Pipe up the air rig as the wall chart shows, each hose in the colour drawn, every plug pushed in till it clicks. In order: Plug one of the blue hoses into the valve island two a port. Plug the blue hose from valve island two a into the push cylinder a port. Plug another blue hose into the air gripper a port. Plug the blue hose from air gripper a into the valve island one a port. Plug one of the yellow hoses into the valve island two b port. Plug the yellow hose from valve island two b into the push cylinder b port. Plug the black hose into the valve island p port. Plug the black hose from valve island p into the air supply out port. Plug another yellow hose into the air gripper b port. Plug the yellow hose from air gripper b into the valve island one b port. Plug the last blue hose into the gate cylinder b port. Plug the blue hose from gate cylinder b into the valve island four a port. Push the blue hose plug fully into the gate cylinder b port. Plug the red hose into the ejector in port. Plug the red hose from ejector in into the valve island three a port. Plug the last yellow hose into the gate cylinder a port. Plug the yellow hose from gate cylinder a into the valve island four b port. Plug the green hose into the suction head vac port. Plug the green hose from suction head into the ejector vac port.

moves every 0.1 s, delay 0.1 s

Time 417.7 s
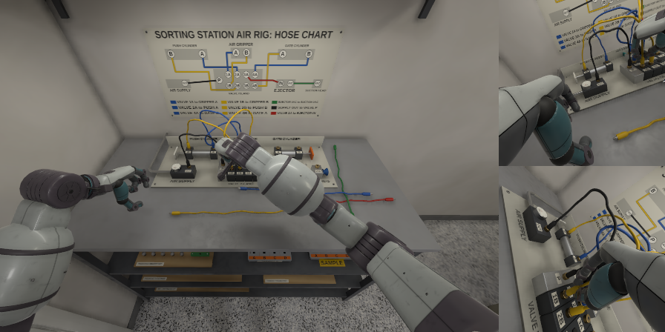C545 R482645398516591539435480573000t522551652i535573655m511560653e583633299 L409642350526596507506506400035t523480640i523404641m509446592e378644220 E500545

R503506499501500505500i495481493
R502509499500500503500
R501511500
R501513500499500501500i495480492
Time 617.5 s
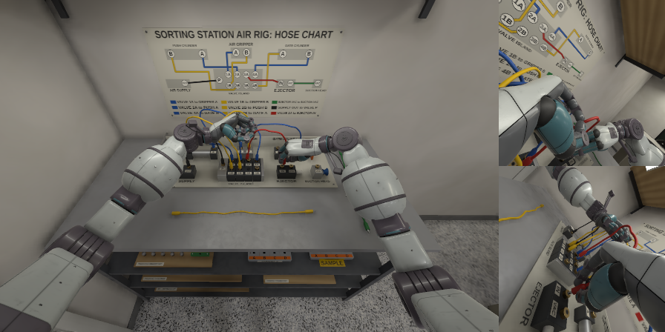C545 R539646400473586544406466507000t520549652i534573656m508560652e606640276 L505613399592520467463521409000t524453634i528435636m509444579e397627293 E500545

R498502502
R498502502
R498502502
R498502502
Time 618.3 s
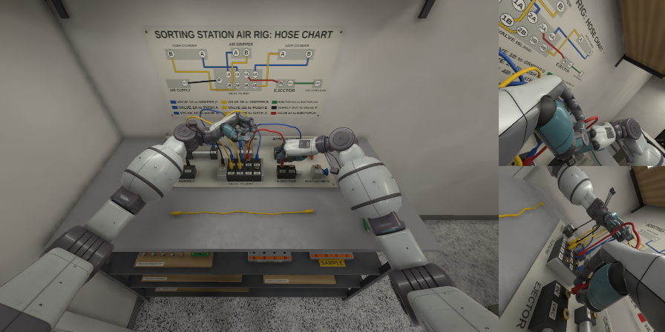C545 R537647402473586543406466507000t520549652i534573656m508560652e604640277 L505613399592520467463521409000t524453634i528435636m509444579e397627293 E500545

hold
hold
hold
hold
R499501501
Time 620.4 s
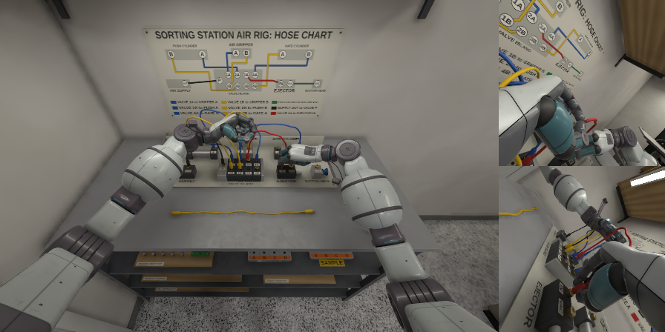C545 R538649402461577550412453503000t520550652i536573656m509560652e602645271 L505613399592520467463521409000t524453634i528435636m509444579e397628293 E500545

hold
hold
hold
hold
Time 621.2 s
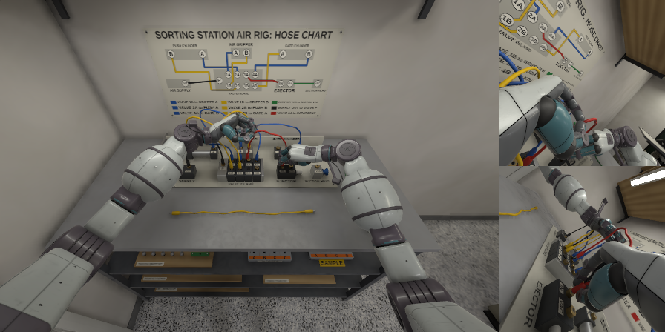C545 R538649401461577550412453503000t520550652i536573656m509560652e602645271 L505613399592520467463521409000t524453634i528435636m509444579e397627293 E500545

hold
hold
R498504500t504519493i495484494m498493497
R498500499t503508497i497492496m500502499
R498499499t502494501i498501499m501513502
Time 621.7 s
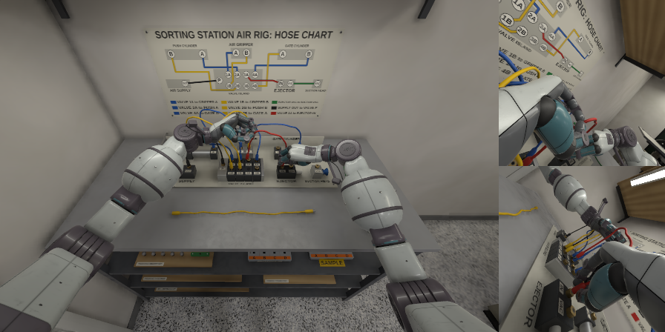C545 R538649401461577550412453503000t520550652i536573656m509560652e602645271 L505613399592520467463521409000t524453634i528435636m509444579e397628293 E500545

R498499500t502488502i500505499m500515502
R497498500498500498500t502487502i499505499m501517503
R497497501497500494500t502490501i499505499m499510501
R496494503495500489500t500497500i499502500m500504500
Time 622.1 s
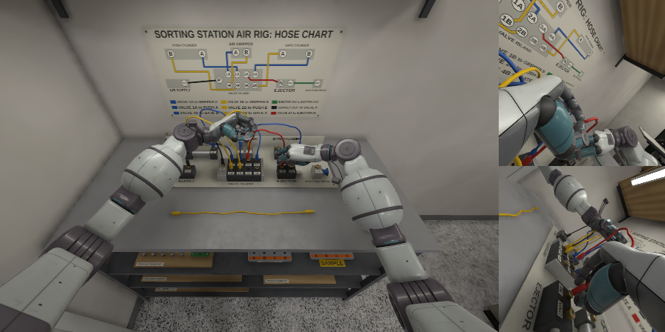C545 R537648400462578549411454504016t521540653i534577655m509575654e602645271 L505613399592520467463521409000t524453634i528435636m509444579e396627293 E500545

R496493503493500486500m500499500
R496492503492500485500t500502500
R497493502493500486500i500499500m500499500
R498496501495500491500t500501500
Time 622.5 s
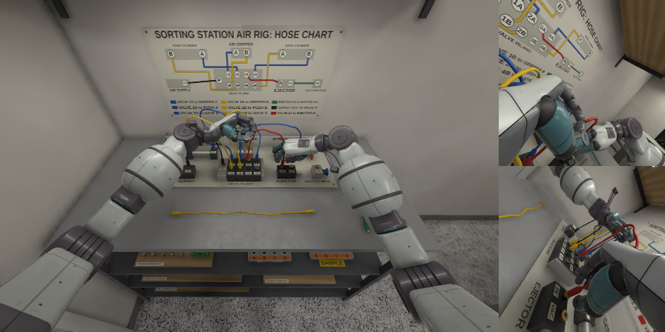C545 R536646402477588542404472507021t521537653i534579655m509578655e606638279 L505613399592520467463521409000t524453634i528435636m509444579e397627293 E500545

hold
hold
hold
R501501500t500502500i500499500m500498500
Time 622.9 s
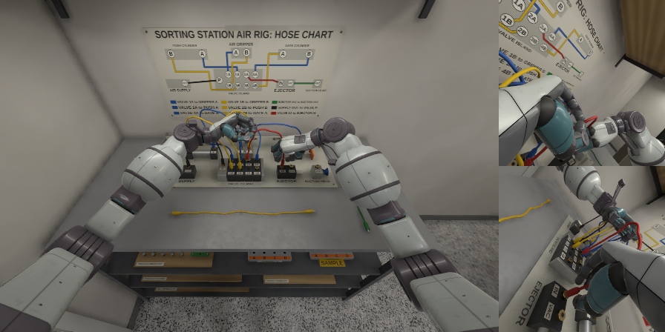C545 R536645402484591538402480508020t521538653i534578654m509578654e607635283 L505613399592520467463521409000t524453634i528435636m509444579e397627293 E500545

R502502500t500505500i500496500m500495500
Rt500505500i500496500
Rt500505500i500495500m500495500
Rt500505500i500495500m500495500
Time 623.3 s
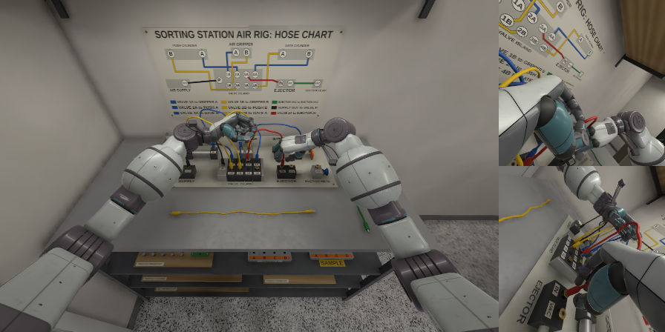C545 R537645402484591538402480508013t522541653i534575655m509574654e607635283 L505613399592520467463521409000t524453634i528435636m509444579e397627293 E500545

Rt500505500i500495500m500495500
Rt500503500i500501500m500495500
Rt500500499m500495500
Rt500507498i499495499m500498499
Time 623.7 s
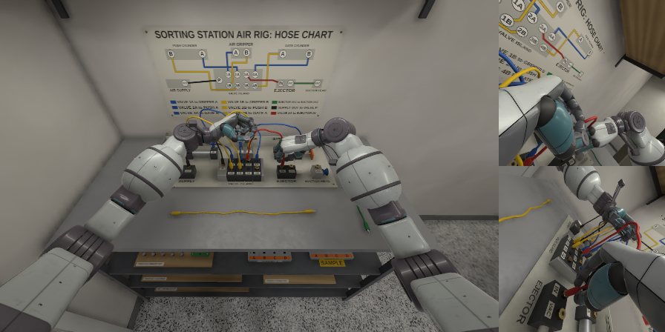C545 R537645402484591538402479508005t521545654i534573655m509568655e607635283 L505613399592520467463521409000t524453634i528435636m509444579e397627293 E500545

Rt502518494i498488497m499494496
Rt503528489i497482494m499490493
Rt505529488i497481493m499490494
Rt505527488i497482493
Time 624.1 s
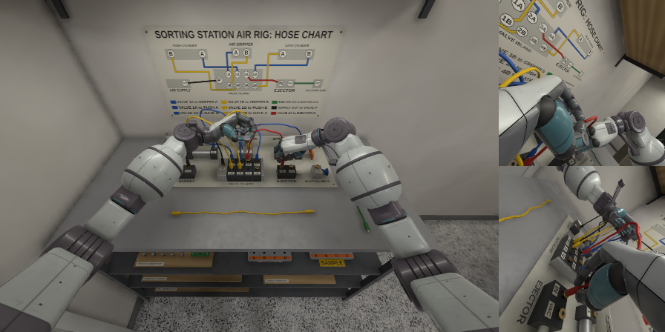C545 R537645402484591538402479508000t520551652i534573655m509563652e607635283 L505613399592520467463521409000t524453634i528435636m509444579e397627293 E500545

hold
Rt505526488m498491496
hold
hold
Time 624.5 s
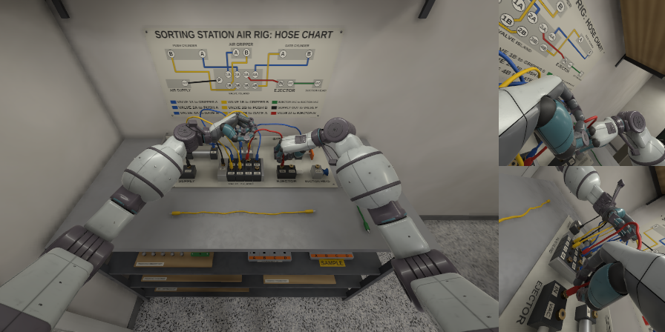C545 R537645402484591538402479508000t520552651i535572655m509563652e607635283 L505613399592520467463521409000t524453634i528435636m509444579e397627293 E500545

hold
hold
Rt505522491i496484494m500493497
Rt504509496i497492496m501501499
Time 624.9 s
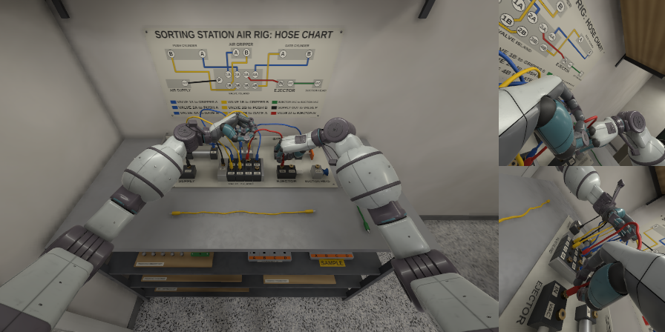C545 R537645402484591538403479508000t519553651i535572655m507563652e607635283 L505613399592520467463521409000t524453634i528435636m509444579e397627293 E500545

Rt502493501i499500499m501510502
Rt502488502i499503499m501512502
Rt502486503i499503500m501510503
Rt502488502i499503500
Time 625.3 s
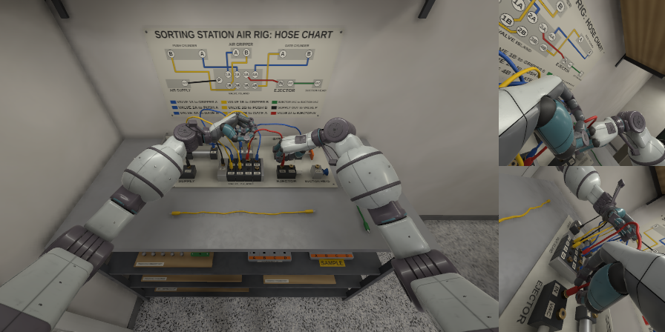C545 R537645402484591538402479508008t521545652i534574654m508573654e607635283 L505613399592520467463521409000t524453634i528435636m509444579e397627293 E500545

Rt501496500
Rt500501500
hold
Ri501500500
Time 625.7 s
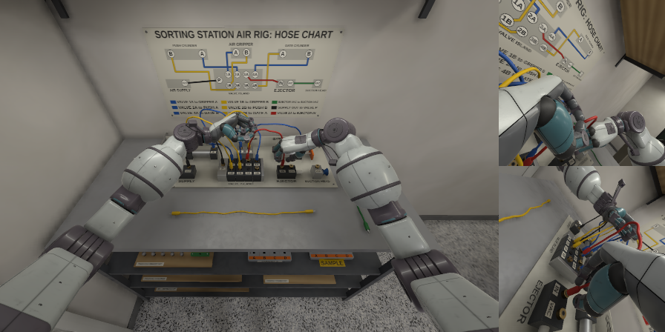C545 R537645402484591538402479508016t522539653i533576654m509575655e607635283 L505613399592520467463521409000t524453634i528435636m509444579e397627293 E500545

R501501500
R501502499
R501502498
hold
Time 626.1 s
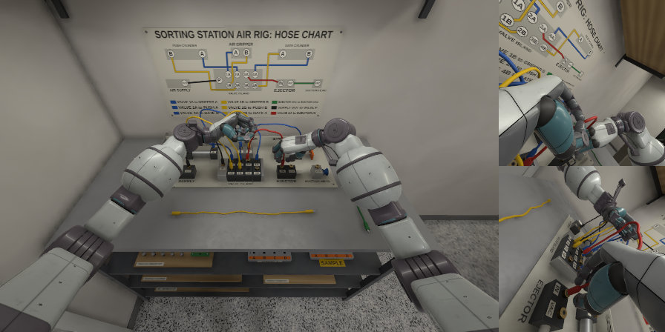C545 R537646401484591538402480508015t522540654i534576654m509575655e607635283 L505613399592520467463521409000t524453634i528435636m509444579e397627293 E500545

hold
hold
Rt500505500i500497500m500496500
Rt500506500i500495500m500495500
Rt500506500m500494500
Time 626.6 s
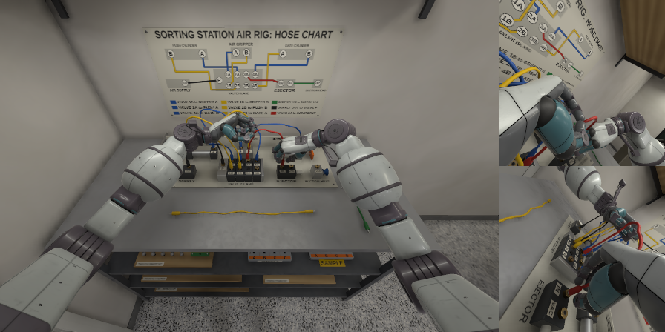C545 R537646401484591538402479508014t522541654i534576655m509575655e607635282 L505613399592520467463521409000t524453634i528435636m509444579e397627293 E500545

Rt500506500i499499500m500494500
Rt500501500m500494500
Rt500507498i499496499m500498499
Rt502517494i498489497m499494496
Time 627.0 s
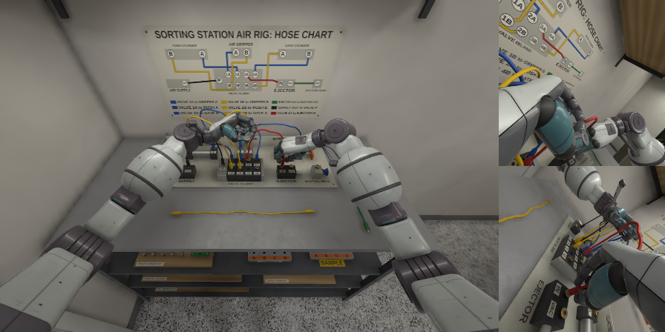C545 R537646401484591538402479508005t521546654i534575655m509567655e607635282 L505613399592520467463521409000t524453634i528435636m509444579e397627293 E500545

Rt503528488i497483494m499490493
Rt504530487i497481493m499489494
R501500500i497480492
Ri496479492
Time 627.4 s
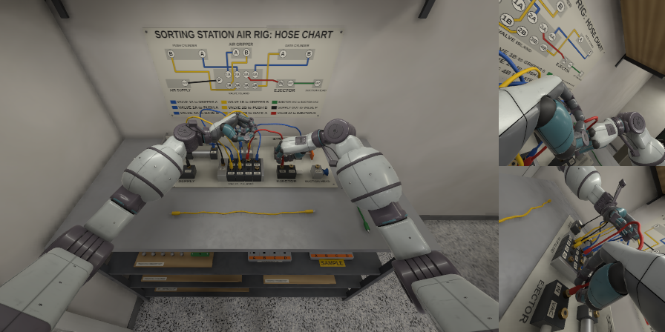C545 R537646401484591538402479508000t520550652i534575655m509561651e607635282 L505613399592520467463521409000t524453634i528435636m509444579e397627293 E500545

hold
hold
hold
hold
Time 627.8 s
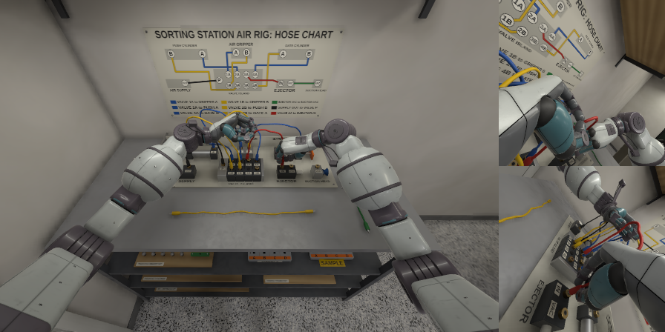C545 R537646401484591538402479508000t520550652i534574655m508561651e607635282 L505613399592520467463521409000t524453634i528435636m509444579e397627293 E500545

hold
hold
hold
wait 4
R501503501498500500500t506529488i497478492m499492496
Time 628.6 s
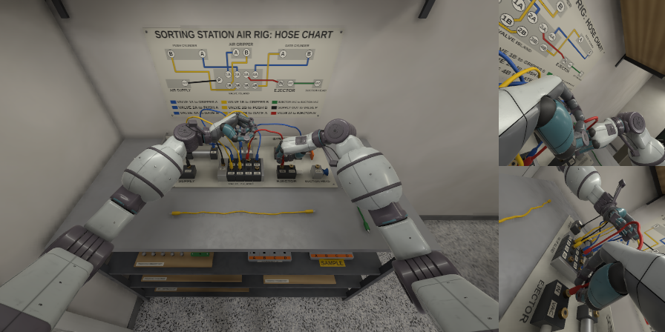C545 R537646401484591538402479508000t520550652i533574655m508561651e607635282 L505613399592520467463521409000t524453634i528435636m509444579e397627293 E500545

R501505502496500501500
R502508502496500502500i496477491
R503511502498500503500t505531486i495479492m499491495
R503513501498500503500
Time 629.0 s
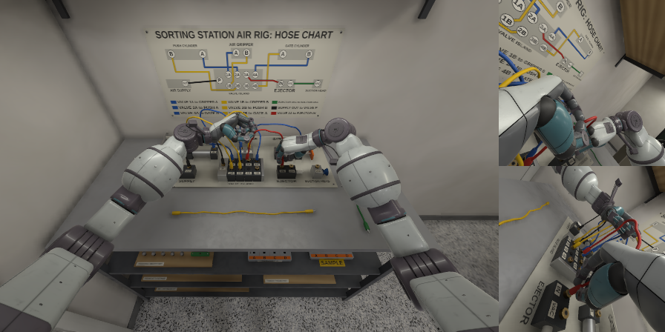C545 R538646402481592535403477509000t520551652i536574656m508561651e607635284 L505613399592520467463521409000t524453634i528435636m509444579e397627293 E500545

R503514501498500503500
hold
hold
hold
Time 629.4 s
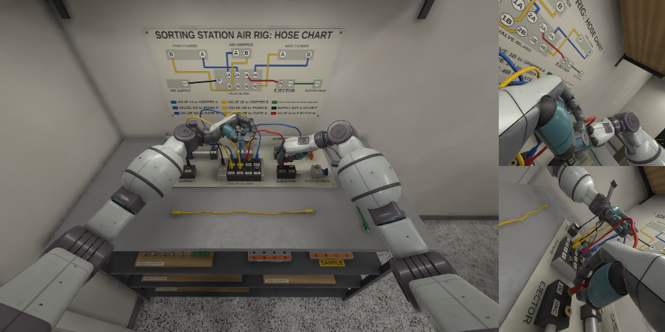C545 R538648402477591534404473509000t520552652i536574656m509561652e606636283 L505614399592520467463521409000t524453634i528435636m509444579e397627293 E500545

hold
hold
hold
hold
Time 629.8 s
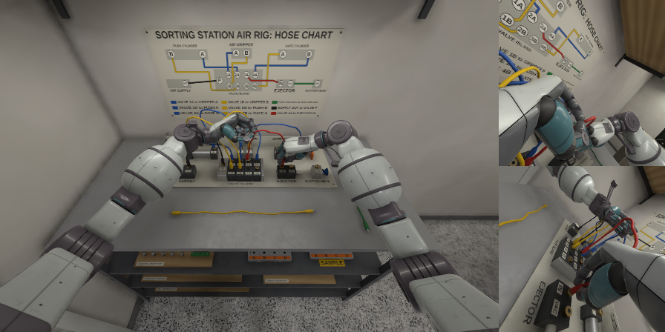C545 R538647402477591534404473509000t520552652i536574656m509561652e606636283 L505614399592520467463521409000t524453634i528435636m509444579e397628293 E500545

hold
R500512501500500500500
R500514501501500500500t506531485i494478492
R500515500t506532485
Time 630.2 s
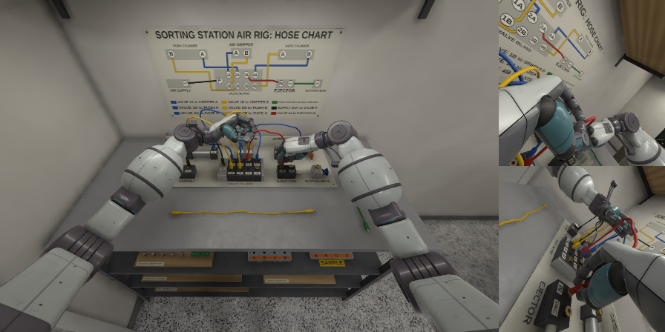C545 R538648402477591534404472509000t520552652i536574656m509562652e606636283 L505613399592520467463521409000t524453634i528435636m509444579e397627293 E500545

R500515501501499500500m498489494
hold
hold
hold
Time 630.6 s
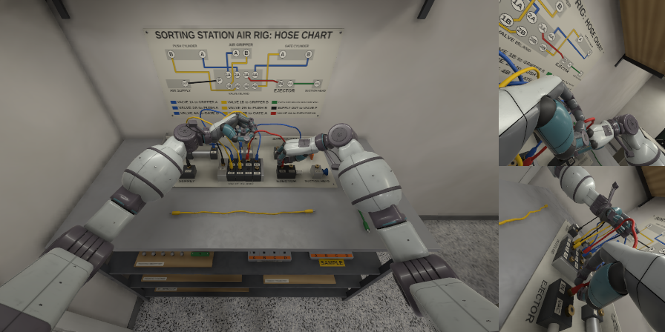C545 R538649402476590536405471508000t518553652i534576656m505560651e606637282 L505613399592520467463521409000t524453634i528435636m509444579e397627293 E500545

R499505502t507530486m503491495
R499501502t506519492i498483494m503497498
R499500503t504498499i499497498m503511502
Rt502482501i499506498m501515502
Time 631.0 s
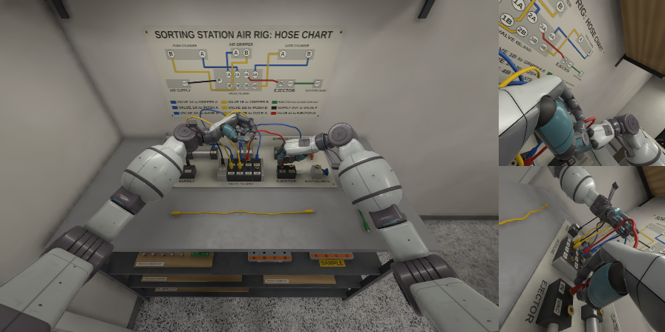C545 R538648401476591535404472508000t520552652i535576656m508562651e606637281 L505613399592520467463521409000t524453634i528435636m509444579e397627293 E500545

Rt501480502i498508499m501518503
Rt501481501i499507499m502518502
Rt500493501m501514502
Rt500499500i501500500m501510501
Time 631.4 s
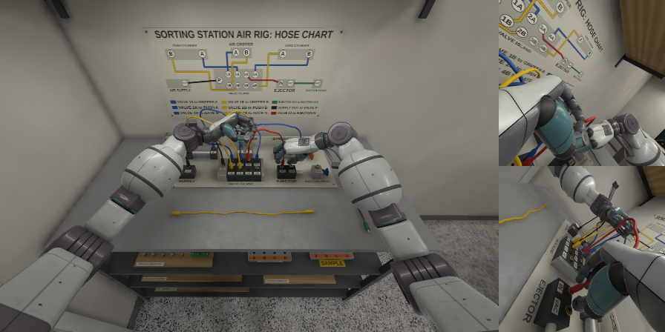C545 R538648402477591535404472508030t521532653i533583654m509583654e606636282 L505613399592520467463521409000t524453634i528435636m509444579e396627293 E500545

Ri500499500m500499500
R499500497m500495499
R495494487
R491485476m500497500
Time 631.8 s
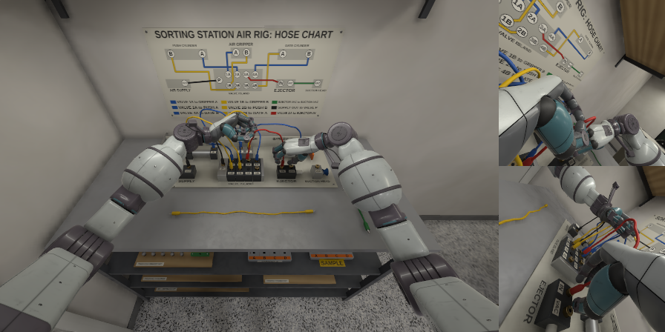C545 R538648401477591535404472508031t521533653i534583654m509585654e606636281 L505613399592520467463521409000t524453634i528435636m509444579e397627293 E500545

R488478466500498500500
R487474462501496500500
R487478467504492499500
R487483475508489499500e504503492 L500502499
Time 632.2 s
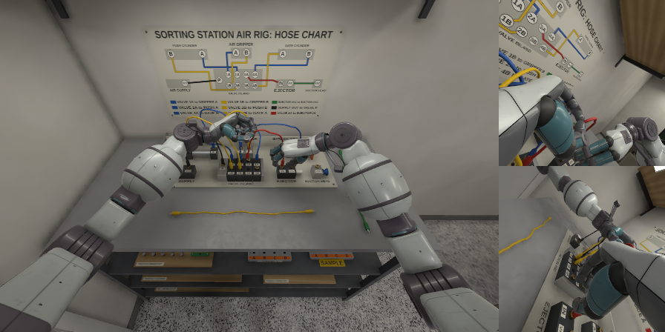C545 R533638387476590536404473504030t521533653i533583654m509583655e610638276 L505613399592520467463521409000t524453634i528435636m509444579e397627293 E500545

R487489481511487498500e501503494 L500502491
R487491484512487498500 L500502480
R487489486513487498500 L500499472
R487489485513487498500 L500500468
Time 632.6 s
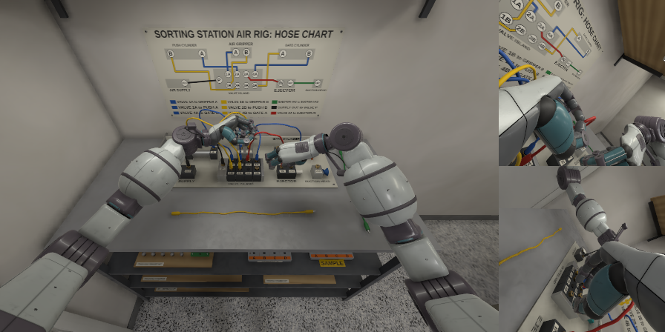C545 R528633380472584546404477483030t521533653i533583654m509583655e612638272 L505613394592521467463521409000t524453634i528435636m509444579e394628290 E500545

R488491486512487498500 L500501470
R489492489511489498500 L500501473
R491494491508491498500 L500500479
R493496493506493498500 L500501483e489500489
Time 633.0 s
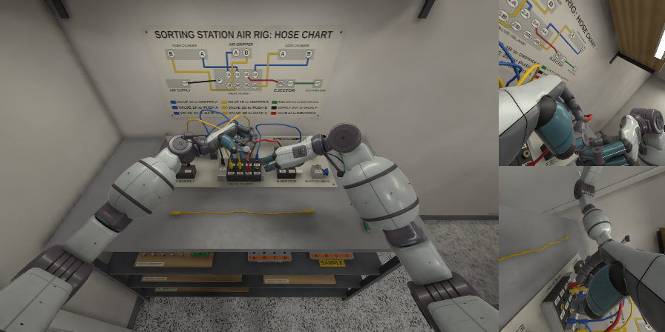C545 R522628375466576555408484464030t521533653i533583654m509583655e613638272 L505613382592521468464521409000t524453634i528435636m509444579e388630282 E500545

R496497496504496499500 L500500490
hold
hold
R501501501
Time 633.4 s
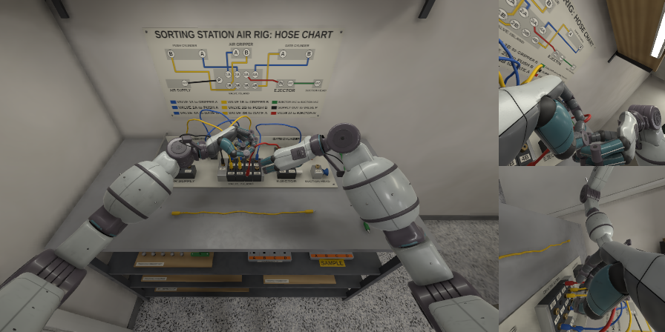C545 R521627373464574557410487459030t521533653i533583654m509583655e613638272 L505613378592520467463521409000t524453634i528435636m509444579e385630279 E500545

hold
hold
hold
hold
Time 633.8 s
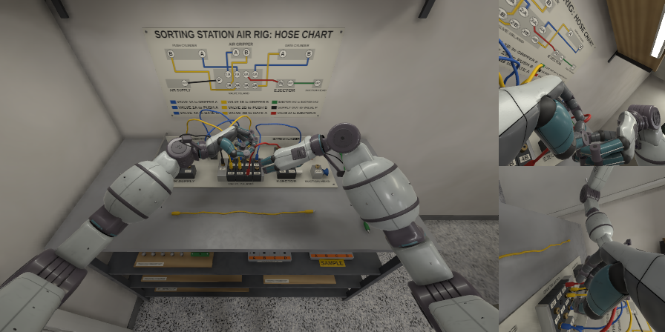C545 R521627374464574557410487459030t521533653i533583654m509583655e613638271 L505613378592520467463521409000t524453634i528435636m509444579e385630279 E500545

hold
hold
hold
hold
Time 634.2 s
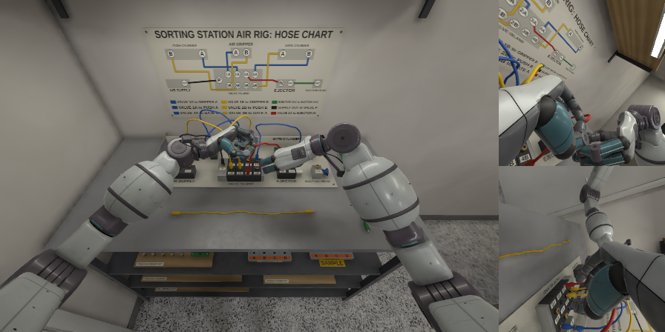C545 R521627374464574557410487459030t521533653i533583654m509583655e613638271 L505613378592520467463521409000t524453634i528435636m509444579e385630279 E500545

hold
hold
hold
hold
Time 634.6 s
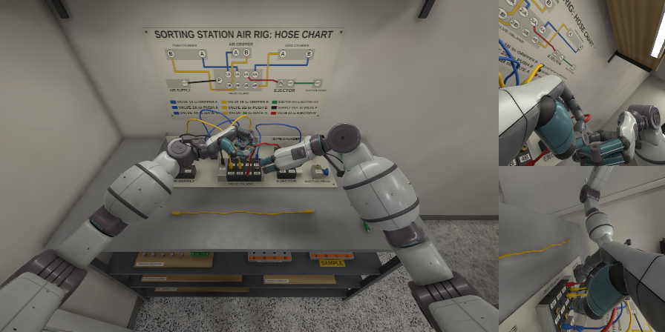C545 R521627374464574557410487459030t521533653i533583654m509583655e613638271 L505613378592520467463521409000t524453634i528435636m509444579e385630279 E500545

hold
R489505497501499502500t500497500i500503500m500503500
R478510494501499503500
R469514491502499504500t500498500
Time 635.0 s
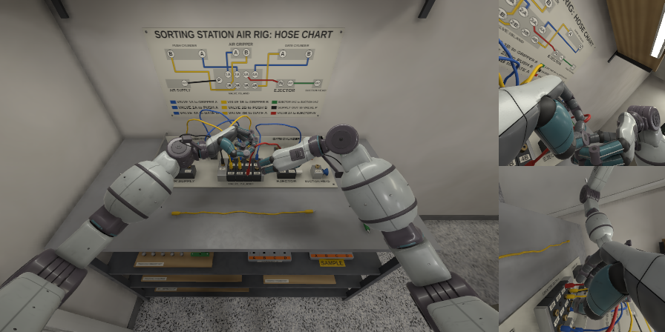C545 R518629373462573557410486458032t521532653i533584654m509584655e612639271 L505613378592520467463521409000t524453634i528435636m509444579e385630279 E500545

R467514493503499505500
R468518501502499505500
R474521512502500503500e475512501
R482519521 L500500500
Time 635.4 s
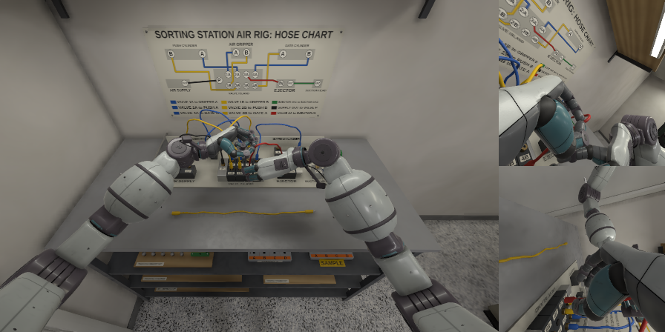C545 R505635372457569558412482457035t521530653i533586654m509586655e605645269 L505613378592520467463521409000t524453634i528435636m509444579e385630279 E500545

R489516523
R494511521
R497509515
R498505508
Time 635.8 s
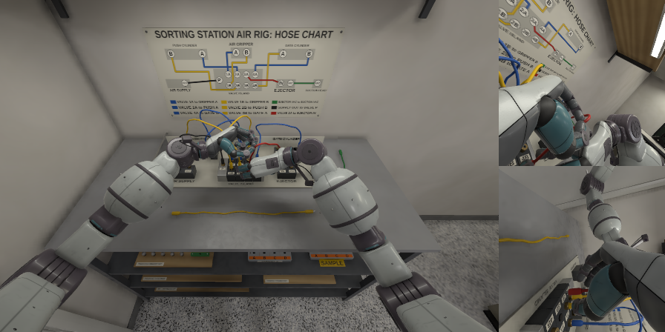C545 R501641381457568559412482457035t521530653i533586654m509586655e598646272 L505613378592520467463521409000t524453634i528435636m509444579e385630279 E500545

hold
R500500500500500500500
hold
hold
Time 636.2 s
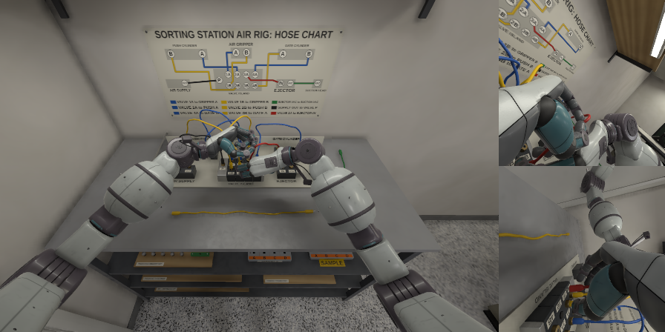C545 R500642382457568559412482457035t521530653i533586654m509586655e597646274 L505613378592520467463521409000t524453634i528435636m509444579e385630279 E500545

hold
hold
hold
hold
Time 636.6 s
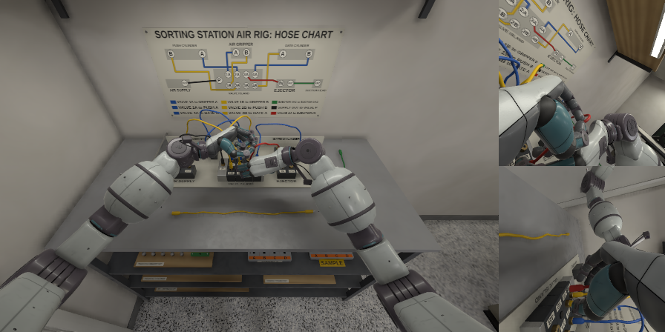C545 R500642382457568559412482457035t521530653i533586654m509586655e597646274 L505613378592520467463521409000t524453634i528435636m509444579e385630279 E500545

R500500500498500501500t500502500m500499500
R501500500497500501500t500505500i500497500m500495500
Rt500506500i500496500m500494500
Rt500505500i500496500m500494500
Rt500504500i500496500m500494500
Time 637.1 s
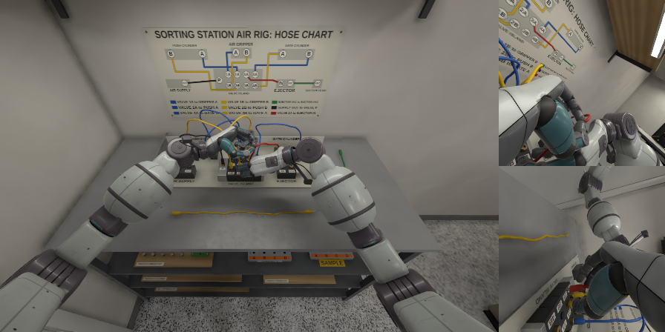C545 R501642382456569557412480457028t521534653i533584654m509582655e597646274 L505613378592520467463521409000t524453634i528435636m509444579e385630279 E500545

Rt500504500i500496500m500494500
Rt500504500i500496500m500494500
Rt500504500i500496500m500494500
Rt500504500i500496500m500494500
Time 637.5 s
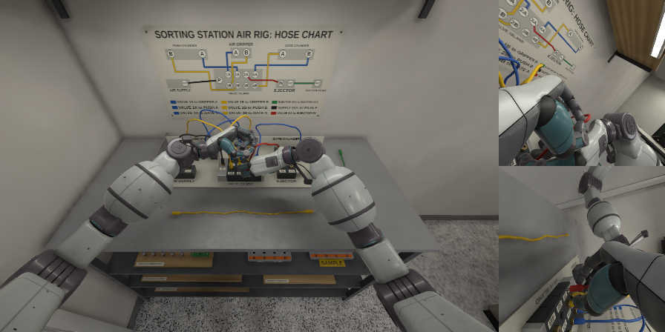C545 R501642382456570557412480457017t521539653i533579654m509575655e597646274 L505613378592520467463521409000t524453634i528435636m509444579e385630279 E500545

Rt500505500i500496500m500494500
Rt500505500i500495500m500494500
Rt500505500i500495500m500495499
Rt500503499i500499500m499498499
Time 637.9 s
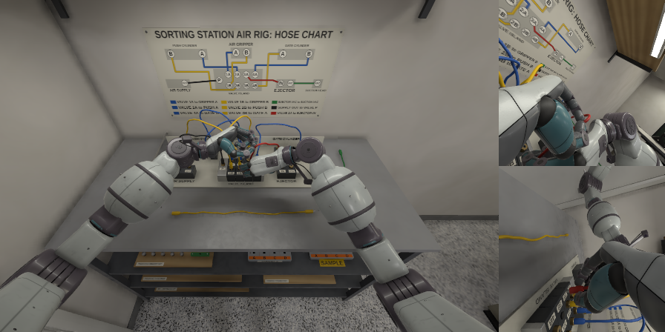C545 R501642382456570557412480457006t521544653i534574655m510567655e597646274 L505613378592520467463521409000t524453634i528435636m509444579e385630279 E500545

Rt502512496i499495498m499495497
Rt503520492i498491496m499492495
Rt503521491i498489495m499492495
Rt503520493i498487496m499493497
